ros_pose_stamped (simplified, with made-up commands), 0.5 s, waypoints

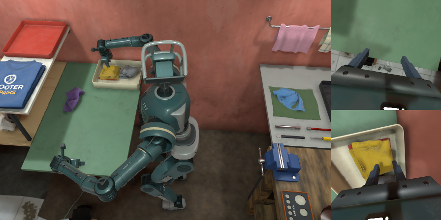R 483 -551 888, 0 -24 -97, 1 -97 24, 36. L 510 247 891, 1 -46 -89, -100 -1 0, 90. Base. Camera -60 918 2274, 6 -61 -79, -100 -8 -1
right_pose: {position: {x: 0.4831, y: -0.5514, z: 0.8879}, orientation: {x: 0.993, y: 0.007, z: 0.000, w: 0.119}}
right_gripper: {position: 0.0365}
left_pose: {position: {x: 0.5097, y: 0.2473, z: 0.8914}, orientation: {x: 0.688, y: -0.685, z: 0.171, w: 0.167}}
left_gripper: {position: 0.0899}
base: {forward: 0.0000, left: 0.0000, turn_left: 0.000}

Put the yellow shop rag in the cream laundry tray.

right_pose: {position: {x: 0.5079, y: -0.5203, z: 0.9061}, orientation: {x: 0.998, y: 0.007, z: -0.002, w: 0.056}}
right_gripper: {position: 0.0537}
left_pose: {position: {x: 0.5100, y: 0.2474, z: 0.8911}, orientation: {x: 0.688, y: -0.685, z: 0.171, w: 0.167}}
